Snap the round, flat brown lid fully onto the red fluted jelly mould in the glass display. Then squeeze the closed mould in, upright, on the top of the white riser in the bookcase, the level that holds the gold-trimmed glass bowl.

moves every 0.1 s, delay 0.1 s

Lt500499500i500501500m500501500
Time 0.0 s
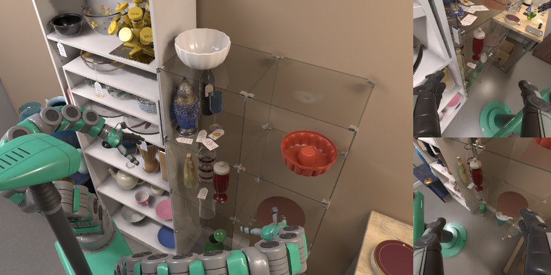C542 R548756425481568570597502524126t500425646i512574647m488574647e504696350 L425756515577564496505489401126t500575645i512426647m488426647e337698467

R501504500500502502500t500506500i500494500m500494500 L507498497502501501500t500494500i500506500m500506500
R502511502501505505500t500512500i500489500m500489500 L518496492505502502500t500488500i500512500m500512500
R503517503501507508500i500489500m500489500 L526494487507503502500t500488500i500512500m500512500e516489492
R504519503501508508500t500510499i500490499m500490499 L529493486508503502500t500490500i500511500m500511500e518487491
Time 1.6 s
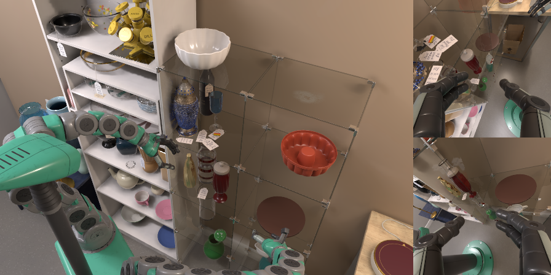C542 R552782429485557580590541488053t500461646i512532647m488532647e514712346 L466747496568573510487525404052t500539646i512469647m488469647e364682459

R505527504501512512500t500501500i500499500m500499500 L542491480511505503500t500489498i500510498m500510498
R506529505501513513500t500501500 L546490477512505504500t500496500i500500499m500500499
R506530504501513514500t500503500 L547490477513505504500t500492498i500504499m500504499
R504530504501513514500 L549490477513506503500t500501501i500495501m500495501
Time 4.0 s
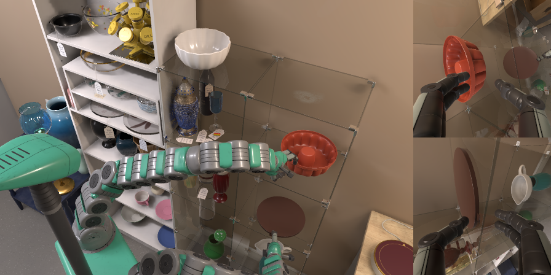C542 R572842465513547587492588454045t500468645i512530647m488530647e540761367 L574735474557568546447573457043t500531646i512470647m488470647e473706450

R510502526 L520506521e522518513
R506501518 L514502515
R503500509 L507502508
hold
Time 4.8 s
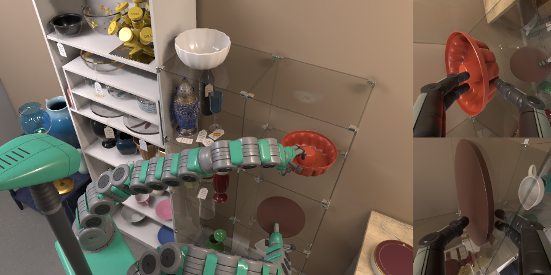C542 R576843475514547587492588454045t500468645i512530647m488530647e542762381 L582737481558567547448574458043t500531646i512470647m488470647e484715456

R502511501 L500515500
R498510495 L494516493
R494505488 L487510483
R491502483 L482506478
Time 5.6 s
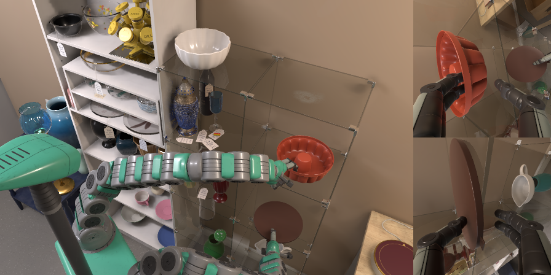C542 R571847466514547587493588454048t500465646i512530647m488530647e540766371 L572743469558566547448575458043t500531646i512469647m488470647e471707445

R493501486t500506499 L480500471
R495502492t500506499 L481501472
R498500497 L481500474
R499497500t500507499 L484500479
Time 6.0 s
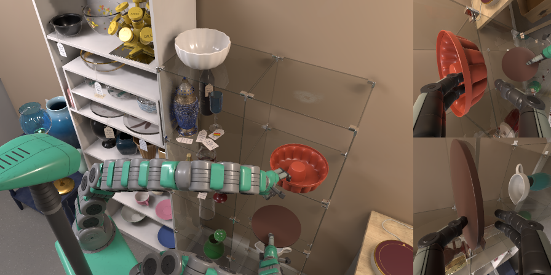C542 R569846461514547587493588454047t500466646i512530647m488530647e540765366 L564743457558566547449575458043t500531646i512470647m488470647e462703434

R499494500 L489499484
R500492500t500505499 L496490494
R500492500t500501499 L501481502
R500495500t500497500 L503479506
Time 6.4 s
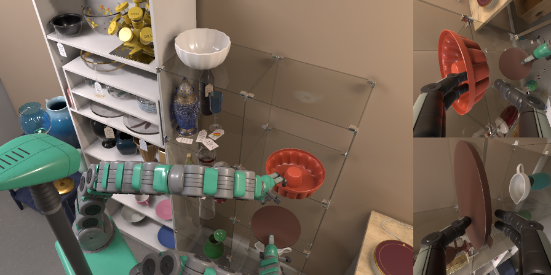C542 R569844461514547587493588454040t500473645i512530647m488530647e539762365 L560740452558567547448575458043t500531646i512470647m488470647e458702429

R500498500 L502483504
Rt500497501 L501489501
L500496501
hold
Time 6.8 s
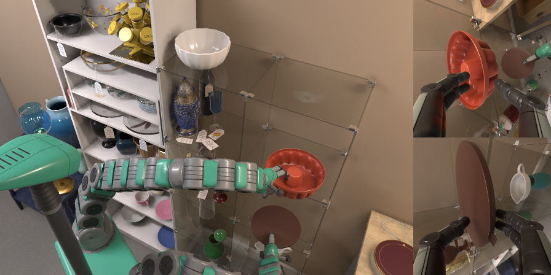C542 R569843461514547587493588454044t500469645i512530647m488530647e539761366 L561734453558567547448574458043t500531646i512470647m488470647e460701433

hold
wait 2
Le499495496
hold
L500500499e498493495
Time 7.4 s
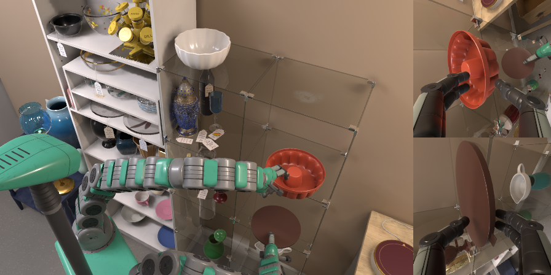C542 R569843461514547587493588454044t500469646i512530647m488530647e539761365 L561734453558567547448574458043t500531646i512470647m488470647e460700433

Le498492496
hold
Le499496498
hold
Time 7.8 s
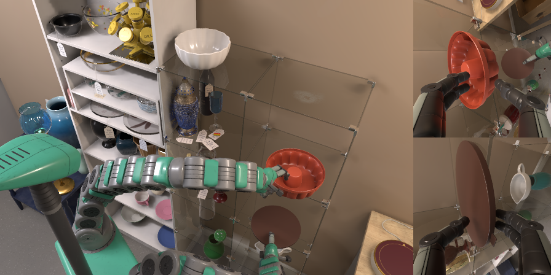C542 R569843461513547587493588454044t500469646i512530647m488530647e539761366 L561733453558567547448574458043t500531646i512470647m488470647e459697431

R500500500 Le499495498
hold
hold
Le500496500
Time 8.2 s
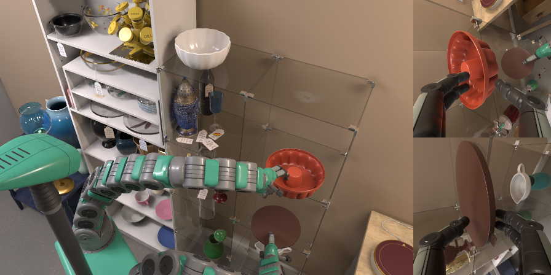C542 R569843461513547587493588454044t500469646i512530647m488530647e539761366 L561734453558567547448574458043t500531646i512470647m488470647e459695431

hold
hold
Le500497501
hold
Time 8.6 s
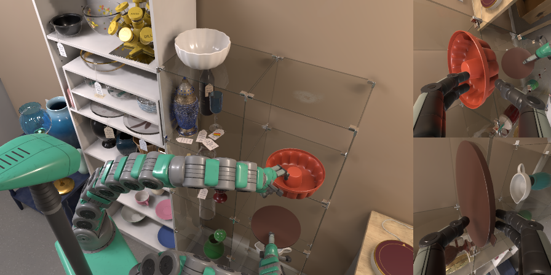C542 R569843461513547587493588454044t500469646i512530647m488530647e539761366 L561733453558567547448574458043t500531646i512470647m488470647e459694431

hold
Le501497503
Le501497503
Rt500501500i500498500m500498500 Lt500501500i500499500m500499500e501497504
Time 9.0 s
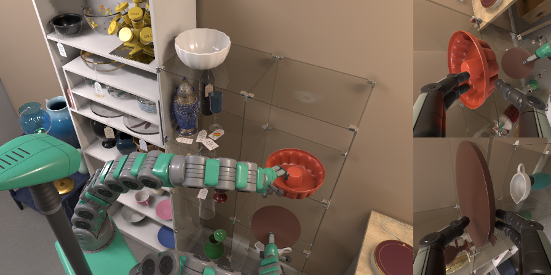C542 R569843461513547587493588454044t500469646i512530647m488530647e539761365 L561734453558567547448574458043t500531646i512470647m488470647e459694431

R501500498505500500500t500505500i500495500m500495500 L496496493t500507500i500494500m500494500e498496500
R503499495511499499500i500495500m500495500 L490491484t500512500i500488500m500488500e493493494
R505500492515499498500t500505500i500495500m500495500 L478487481500499500500t500516500i500483500m500484500e482487493
R505500492518499497500t500505500i500495500m500495500e508533486 L466486484501498500500t500518500i500481500m500481500e470482495
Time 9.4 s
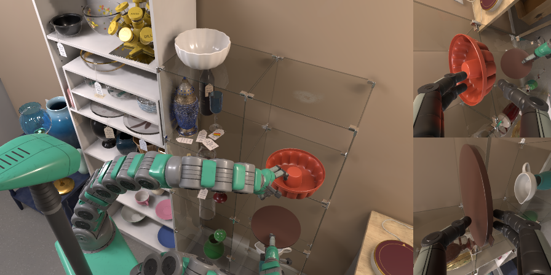C542 R570842460513538592494593463036t500473646i512526647m488526647e540765363 L558731449558567547448574458058t500539646i512463647m488463647e457693430

R505500492519499497500t500505500i500495500m500495500e512532492 L456487494502497499500t500519500i500481500m500481500e460478501
R506500491519498497500t500505500i500495500m500495500e514532496 L451492503502497499500t500519500i500481500m500481500e456479505
R507499494516499497500t500505500i500495500m500495500e512529500 L449491509501496499500t500516500i500483500m500483500e453481506
R505501498513499498500t500505500i500495500m500495500e508525503 L450492512501496499500i500489499
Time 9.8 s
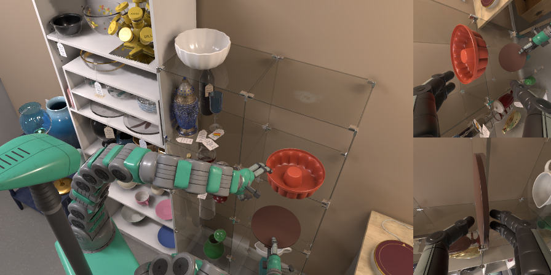C542 R572842457512513598499599487025t500479646i512520647m488520647e544778359 L539726448559564550452577458104t500561646i512440647m488440647e440684430

R502500501508499499500t500505500i500494500m500494500e504517504 L450493510502496500500t500506499
R500501500504500500500t500505500i500494500m500494500 L448492511502496500500
Rt500505500i500494500m500494500 L449493510501496500500t500501500
Rt500505500i500494500m500494500 L449493511501496500500
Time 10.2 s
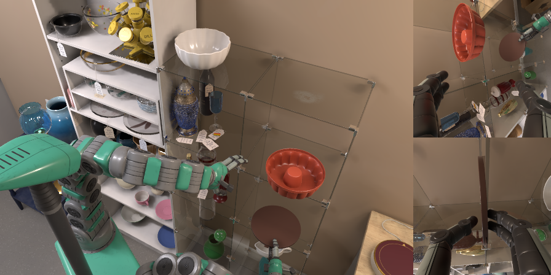C542 R573842456511503599500600497013t500484646i512514647m488514647e546785360 L518723452559561554456580458119t500569645i512432646m488432647e419678431

Rt500505500i500494500m500494500 L450492511501496500500e458492511
Rt500505500i500494500m500494500 L451494511502496500500e462492518
Rt500505500i500494500m500494500 L456493509501496500500e467494519
Rt500505500 L463495507501496500500e474496516
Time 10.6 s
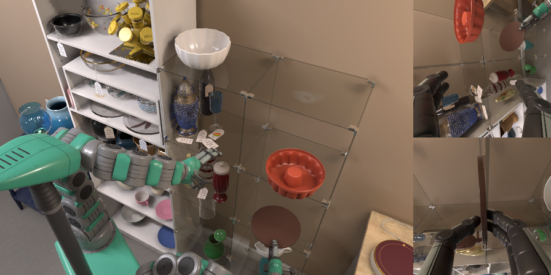C542 R573842457511503599500600497001t500490646i512508647m488508647e546785360 L497720456558558557460581458120t500569646i512432646m488432647e399675436

Rt500508496i500493497m500493497 L470495506e482496515
Rt500518489i500485492m500485492 L478497505501497501500e489497515
Rt500527482i500478487m500478487 L488499503e497498510
L495500501
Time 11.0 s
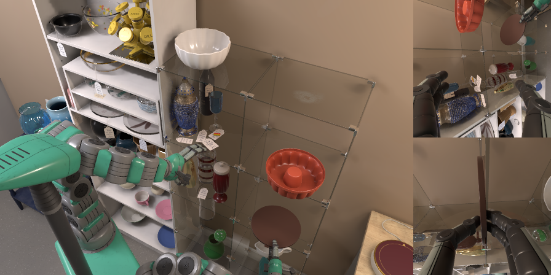C542 R573842457512503599500600497000t500491645i512506647m488506647e546785360 L486718459557557559461582458120t500569646i512432646m488432647e389674443

Rt500527483i500478488m500478488
hold
L500500500500500500500
R498493495
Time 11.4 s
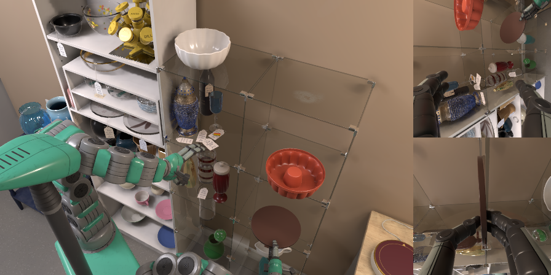C542 R573842457512503599500600497000t500492645i512506647m488506647e546785360 L485718459555557560461582458120t500569646i512432646m488432647e390673444

R494484487
R489477476500499500500
R483474467500497500500
R481474460500495500500
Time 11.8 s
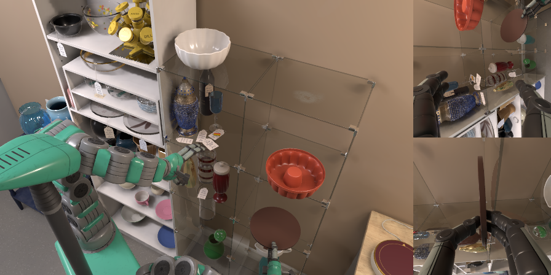C542 R569835449511504599500600496000t500492645i512506647m488506647e543781352 L485718459556558560461582458120t500569646i512432646m488432647e390673444

R481477455500493500500
R480480454500492500500
R480480454500492500500
R480479454500493500500
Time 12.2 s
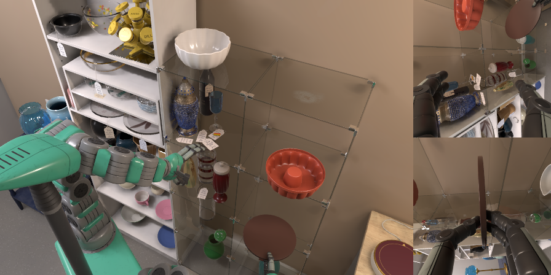C542 R561825431504505600500600495000t500492645i512506647m488506647e537771335 L485718459556558560461582458120t500569646i512432646m488432647e390673444

R480479454500493500500
R481477456501493501500
R482473458501493501500
R484467461500493500500
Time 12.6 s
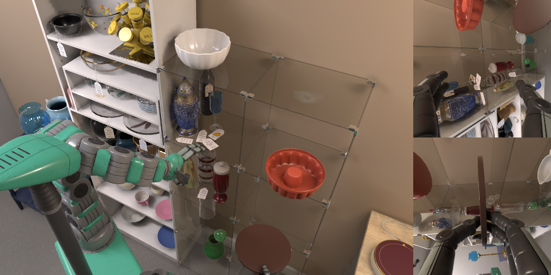C542 R553816412496506600500600494000t500492645i512506647m488506647e531760321 L485718459556558560461582458120t500569646i512432646m488432647e390673444

R487460466500494500500
R491455474501495500500e486462493
R494451481
R498448487
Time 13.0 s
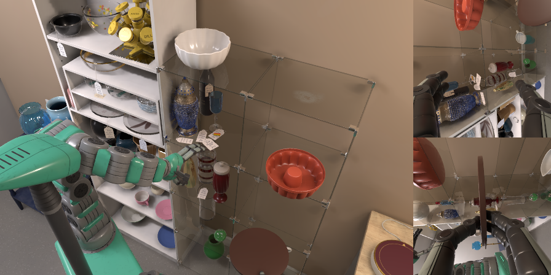C542 R548799399489507599501600493000t500492645i512506647m488506646e523745315 L485718459555558560461582458120t500569646i512432646m488432647e390673444

R500446492501498501500
R502446496
R503445498
R503447499
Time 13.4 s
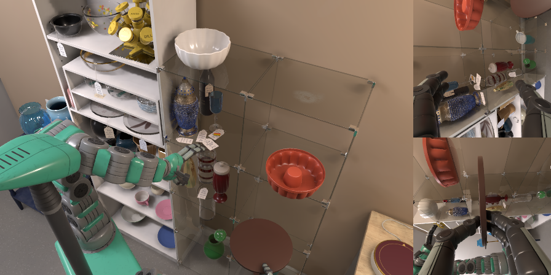C542 R548776396488507599501600493000t500492645i512506647m488506647e515728316 L485718459555557560461582458120t500569646i512432646m488432647e390673444

R503446499
R503445499
R504445499
R503445499e485481502
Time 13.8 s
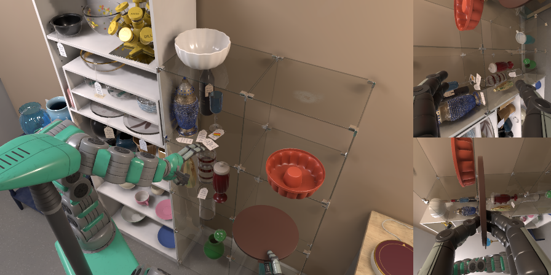C542 R550754395488507599501600493000t500492645i512506647m488506646e508715320 L485718459555557560461582458120t500569646i512432646m488432647e390673444

R502446499e485484500
R504447501502500500500e488487500
R506448504502501500500e491487504
R510458516503503500500e494488510
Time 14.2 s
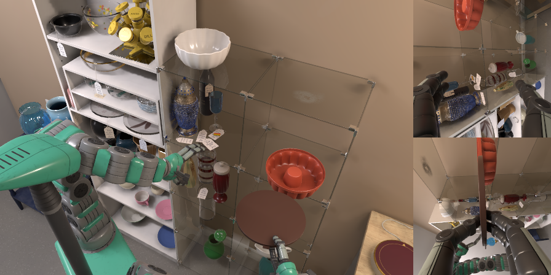C542 R551731395487507599501600493000t500492645i512506647m488506646e502706321 L485718459556557560461582458120t500569646i512432646m488432647e390673444

R514473529503506500500
R516489539503508501500
R516500540503508500500
R517507541503509500500
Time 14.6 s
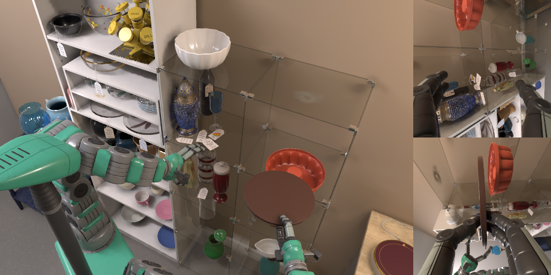C542 R557722407496504600500600496000t500492645i512506647m488506647e500702328 L485718459555557560461582458120t500569646i512432646m488432647e390673444

R517509541502509500500
R516509541502509500500
R516508541502509500500
R514508540502508500500
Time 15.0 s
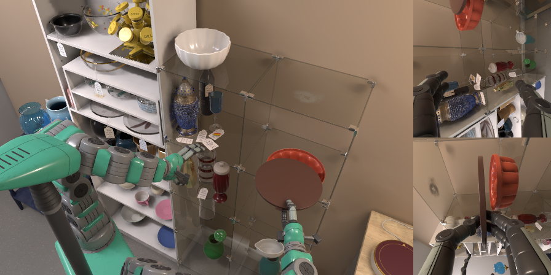C542 R565725424507500600500600500000t500492645i512506647m488506647e503704335 L485718459555557560461582458120t500569646i512432646m488432647e390673444

R513507536501508500500
R512506528501507500500
R509504521501505500500
R504503514500503500500
